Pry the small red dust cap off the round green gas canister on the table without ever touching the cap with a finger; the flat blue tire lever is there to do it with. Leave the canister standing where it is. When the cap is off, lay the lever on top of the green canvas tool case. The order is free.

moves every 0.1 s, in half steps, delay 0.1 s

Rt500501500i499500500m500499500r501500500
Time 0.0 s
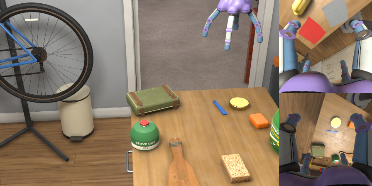C531 R589651612500600500465500406196t500390679i609500679m500609679r391500679 L633651372500600500488500599195t500610679i610500679m500390679r390500679

R500498500t500512500i488500500m500488500r512500500
R500494500
R500494500t500510500i489500500m500489500r511500500
R500496500t500506499i490500499m500490499r510500499
Rt500505500i489500500m500489500r511500500
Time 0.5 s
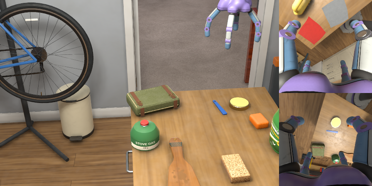C531 R589650612500600500465500406175t500402679i597500679m500597679r403500679 L633651372500600500488500599195t500610679i610500679m500390679r390500679

Rt500505500i489500500m500489500r511500500
Rt500507500i488500500m500488500r512500500
Rt500508500i489500500m500489500r511500500
Rt500509500i489500500m500489500r511500500
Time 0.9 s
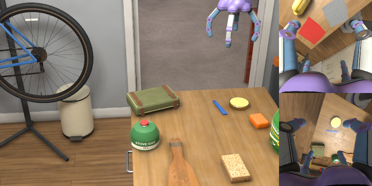C531 R589650612500600500465500406155t500409679i584500679m500584679r416500679 L633651372500600500488500599195t500610679i610500679m500390679r390500679

Rt500509500i488500500m500488500r512500500
Rt500509500i488500500m500488500r512500500
Rt500509500i488500500m500488500r512500500
Rt500509500i488500500m500488500r512500500
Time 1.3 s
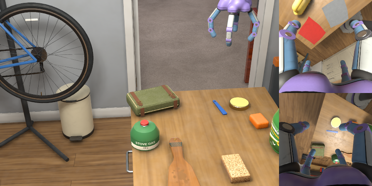C531 R589650612500600500465500406130t500421679i570500679m500570679r430500679 L633651372500600500488500599195t500610679i610500679m500390679r390500679

R500502498t500509500i488500500m500488500r512500500
R499504496498500500500t500511500i488500500m500488500r512500500
R498506492494500501500t500512500i488500500m500488500r512500500
R497508486492498502500t500512500i487500500m500487500r513500500
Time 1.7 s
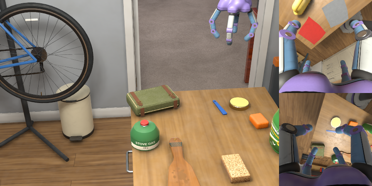C531 R588651612500600500465500406104t500432679i556500679m500556679r444500679 L633651372500600500488500599195t500610679i610500679m500390679r390500679

R494510483493498504500t500512500i487500500m500487500r513500500
R493512479491498504500t500512500i487500500m500487500r513500500
R494514475487500505500t500512500i487500500m500487500r513500500
R492516471485500505500t500512500i494500500m500494500r506500500
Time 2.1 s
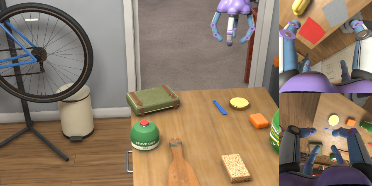C531 R587653608498600494467493406074t500448679i541500679m500541679r459500679 L633651371500600500488500599195t500610679i610500679m500390679r390500679

R491516467483498506500t500512500i494500500m500494500r506500500
R490518463481498506500t500513500
R489518459479500507500t500506498i488500496m500488496r512500496
R488516456477502509500t500503499i499500499m500499499r501500499
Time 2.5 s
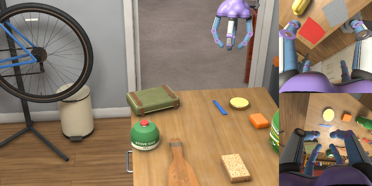C531 R585656601494598482468481407050t500463679i533500679m500533679r467500679 L633651371500600500488500599195t500610679i610500679m500390679r390500679

R485514452475502510500t500502500i501500500m500501500r499500500
R485514450474502510500
R484512448474502510500
R482510445472504512500
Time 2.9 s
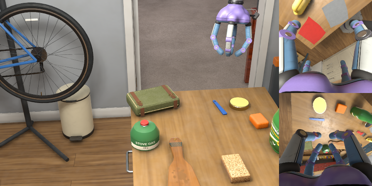C531 R582659590488593466468464412044t500467679i531500678m500531678r469500678 L633651372500600500488500599195t500610679i610500679m500390679r390500679

R480506445468508513500
R480502445466510512500
R478498446466510512500
R476496446466512512500
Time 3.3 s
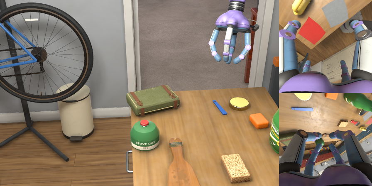C531 R578660578479582447468443424044t500468679i531500679m500531679r469500679 L633651372500600500488500599195t500610679i610500679m500390679r390500679

R472492449466516512500
R471488453463518510500
R468486458461520511500
R467486464461524509500
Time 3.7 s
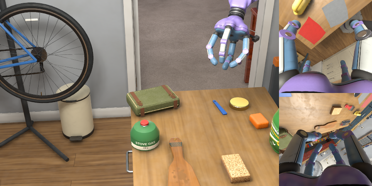C531 R572658566467566432466425444044t500468679i531500679m500531679r469500679 L633651372500600500488500599195t500610679i610500679m500390679r390500679

R467484472462526506500
R465484479462528506500
R464486486462532504500
R464492494463534500500
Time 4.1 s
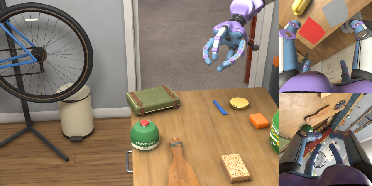C531 R565654560451544425462412472044t500468679i531500679m500531679r469500679 L633651371500600500488500599195t500610679i610500679m500390679r390500679

R465494500463534498500
R466500505464534494500
R471504508465534491500
R475508510466534487500
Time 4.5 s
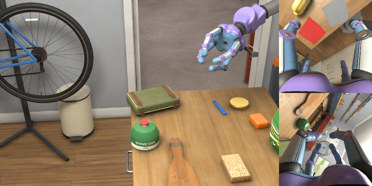C531 R557652560434526429458410506044t500468679i531500679m500531679r469500679 L633651371500600500488500599195t500610679i610500679m500390679r390500679

R481512508468534485500
R487520507471532480500
R492528510472532477500
R496534511472532476500
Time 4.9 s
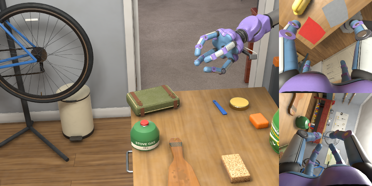C531 R553654562421520442453420537044t500468679i531500679m500531679r469500679 L633651372500600500488500599195t500610679i610500679m500390679r390500679

R497530513474532473500
R492518520475532473500
R489504523478532474500
R489498525480532474500
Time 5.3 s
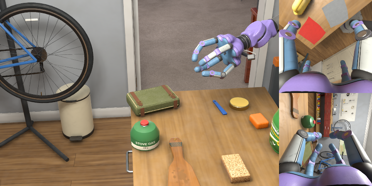C531 R551660566414526457451439562044t500468679i531500679m500531679r469500679 L633651372500600500488500599195t500610679i610500679m500390679r390500679

R494498520482530473500
R501502514482528473500
R507506511484526473500
R509512512488524472500
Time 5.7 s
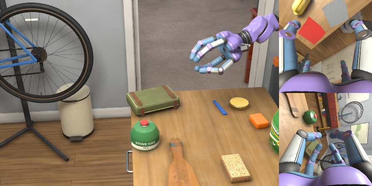C531 R550661571412537471456459580044t500468679i531500679m500531679r469500679 L633651372500600500488500599195t500610679i610500679m500390679r390500679

R509518523494522473500
R507526539501518475500
R507532550507516476500
R507534550511514475500
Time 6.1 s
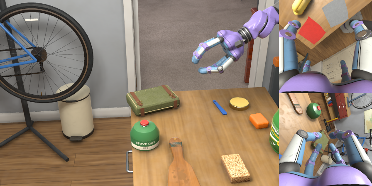C531 R552665577416552482463471589044t500468679i531500679m500531679r469500679 L633651372500600500488500599195t500610679i610500679m500390679r390500679

R512534543511512475500
R515534540508508474500
R518534535508506474500
R520532526508502474500
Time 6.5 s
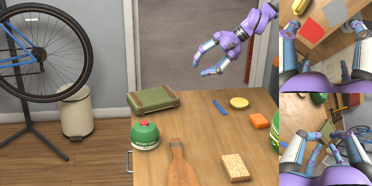C531 R555673586426567493466472590044t500468679i531500679m500531679r469500679 L633651372500600500488500599195t500610679i610500679m500390679r390500679

R523530519508500474500
R524528515506498474500
R525524513507496476500
R526524508507494476500
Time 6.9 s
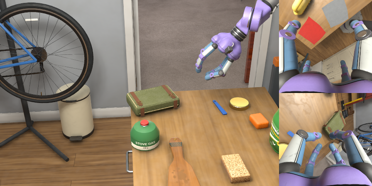C531 R560680591439579497461474588044t500468679i531500679m500531679r469500679 L633651372500600500488500599195t500610679i610500679m500390679r390500679

R526522505507492476500
R523518503505490478500
R523516501505488478500
R521514501506488480500
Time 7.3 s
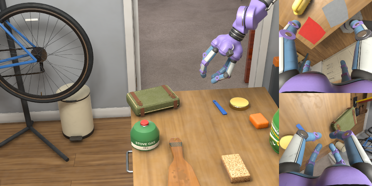C531 R566685592453588497452477584044t500468679i531500679m500531679r469500679 L633651371500600500488500599195t500610679i610500679m500390679r390500679

R518510498504488483500
R520510496504486483500
R518508498505484485500
R514506497505484485500
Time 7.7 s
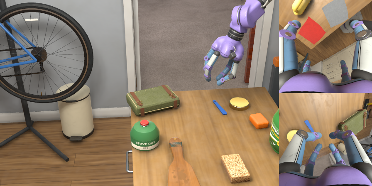C531 R571688592465594497441481579044t500468679i531500679m500531679r469500679 L633651372500600500488500599195t500610679i610500679m500390679r390500679

R514504497503484487500
R511502495504484489500
R509502496504486489500
R507502496504486491500
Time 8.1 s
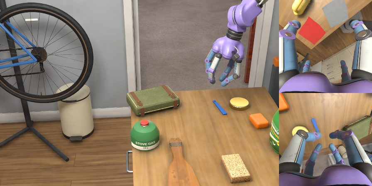C531 R574689591474597496431484570044t500468679i531500679m500531679r469500679 L633651372500600500488500599195t500610679i610500679m500390679r390500679

R507502496502486491500
R506500499503486493500
R504500499503486493500
R503500497503488495500
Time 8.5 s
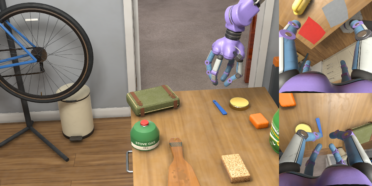C531 R576689591481598496423487562044t500468679i531500679m500531679r469500679 L633651372500600500488500599195t500610679i610500679m500390679r390500679

R502500498503488495500
R502500498503490495500
R500498498502490498500
R500498498502492498500
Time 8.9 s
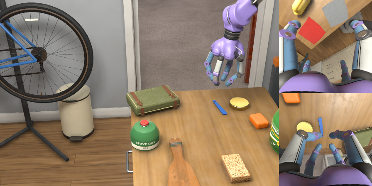C531 R576689590485599497417489555044t500468679i531500679m500531679r469500679 L633651372500600500488500599195t500610679i610500679m500390679r390500679

R500500500502494498500
R500500500502496498500
R500500500500496500500
R500500500500496500500
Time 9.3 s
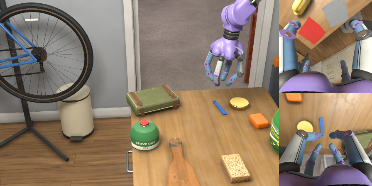C531 R576689590486599497415490551044t500468679i531500679m500531679r469500679 L633651371500600500488500599195t500610679i610500679m500390679r390500679

R500500498
hold
hold
hold
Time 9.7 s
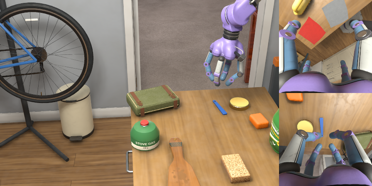C531 R576689590486599497414490549044t500468679i531500679m500531679r469500679 L633651372500600500488500599195t500610679i610500679m500390679r390500679

hold
R500500502
R503498503
R503498505
R504498509500502498500
R507496513
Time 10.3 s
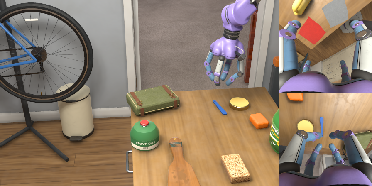C531 R577688591486599497414490549044t500468679i531500679m500531679r469500679 L633651372500600500488500599195t500610679i610500679m500390679r390500679

R507496515500502498500
R510494516500502498500
R510494518500502498500
R511496520500504498500
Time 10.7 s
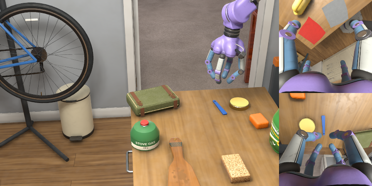C531 R578688594488599496414491551044t500468679i531500679m500531679r469500679 L633651372500600500488500599195t500610679i610500679m500390679r390500679

R513496522499504496500
R515496523499502496500
R516496525497504497500
R518498527497504497500
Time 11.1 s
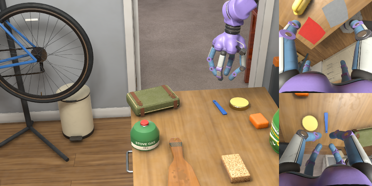C531 R581687598490599496415493553044t500468679i531500679m500531679r469500679 L633651371500600500488500599195t500610679i610500679m500390679r390500679

R519500529499504496500
R519500529499504496500
R520502526499502496500
R520504526499502496500
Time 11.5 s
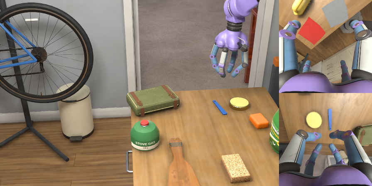C531 R585686604492599494417496555044t500468679i531500679m500531679r469500679 L633651372500600500488500599195t500610679i610500679m500390679r390500679

R520506526499504496500
R520508526499504496500
R519510522499502496500
R519512520499502496500
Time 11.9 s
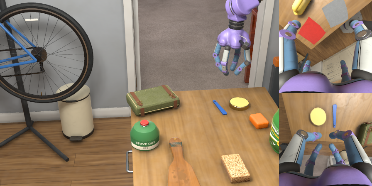C531 R589687609494600493418499557044t500468679i531500679m500531679r469500679 L633651372500600500488500599195t500610679i610500679m500390679r390500679

R518514518499502496500
R518516516499502494500
R517518513
R514520509499502496500
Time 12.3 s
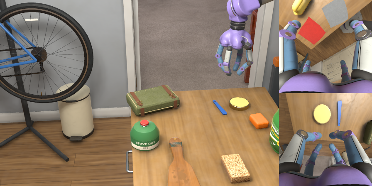C531 R593690613497600492419502558044t500468679i531500679m500531679r469500679 L633651372500600500488500599195t500610679i610500679m500390679r390500679

R512522506
R510522506502500498500
R506522501502500498500
R503524497
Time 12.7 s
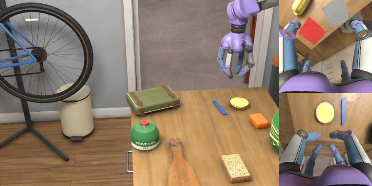C531 R595694615499600491419504559044t500468679i531500679m500531679r469500679 L633651371500600500488500599195t500610679i610500679m500390679r390500679

R501522494500498498500
R496522491
R491520488502498498500
R490520484502498500500
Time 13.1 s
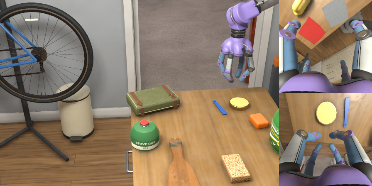C531 R596700614500600492419505558044t500468679i531500679m500531679r469500679 L633651372500600500488500599195t500610679i610500679m500390679r390500679

R488518482502498500500
R485516481502498500500
R483514479502498502500
R482512475500496502500
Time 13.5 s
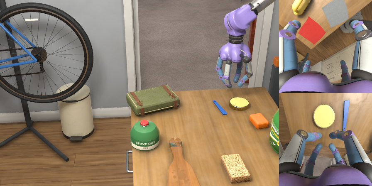C531 R594704610501600493418505557044t500468679i531500679m500531679r469500679 L633651372500600500488500599195t500610679i610500679m500390679r390500679

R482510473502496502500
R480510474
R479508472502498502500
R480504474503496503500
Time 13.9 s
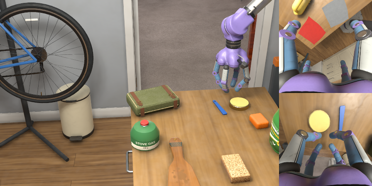C531 R590706605501600495417503555044t500468679i531500679m500531679r469500679 L633651371500600500488500599195t500610679i610500679m500390679r390500679

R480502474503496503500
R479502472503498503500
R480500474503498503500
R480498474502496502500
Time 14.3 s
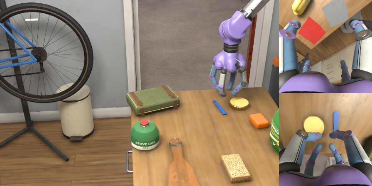C531 R585707599499600498416500554044t500468679i531500679m500531679r469500679 L633651372500600500488500599195t500610679i610500679m500390679r390500679

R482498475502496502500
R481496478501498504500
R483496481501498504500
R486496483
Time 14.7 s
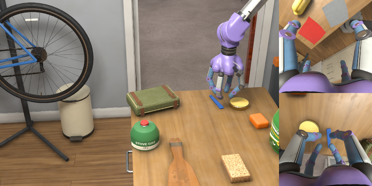C531 R581707594497600500414498552044t500468679i531500679m500531679r469500679 L633651371500600500488500599195t500610679i610500679m500390679r390500679

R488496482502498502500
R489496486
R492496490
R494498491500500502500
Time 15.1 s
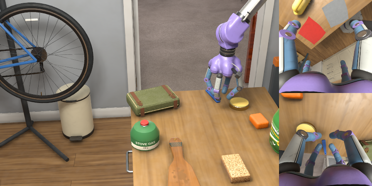C531 R578706591496600501414496551044t500468679i531500679m500531679r469500679 L633651371500600500488500599195t500610679i610500679m500390679r390500679

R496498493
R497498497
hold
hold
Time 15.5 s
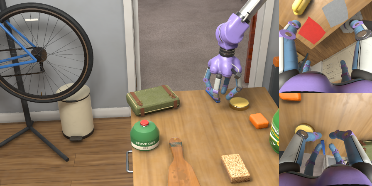C531 R577705589495600501414495551044t500468679i531500679m500531679r469500679 L633651371500600500488500599195t500610679i610500679m500390679r390500679

R498504517500498500500
R494508536500496498500
R490512557499494496500
R489514568499492496500
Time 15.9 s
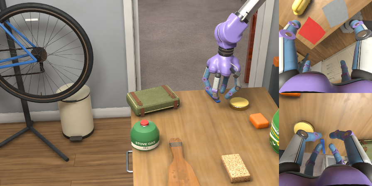C531 R577706593496600501413496549044t500468679i531500679m500531679r469500679 L633651372500600500488500599195t500610679i610500679m500390679r390500679

R487514571501492496500
R488514566501494496500
R487510554501496496500
R492508539500496498500
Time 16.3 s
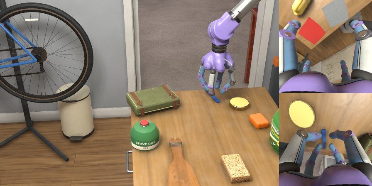C531 R574709607499600500411499545044t500468679i531500679m500531679r469500679 L633651372500600500488500599195t500610679i610500679m500390679r390500679

R497504521
hold
R498498500502500500500
hold
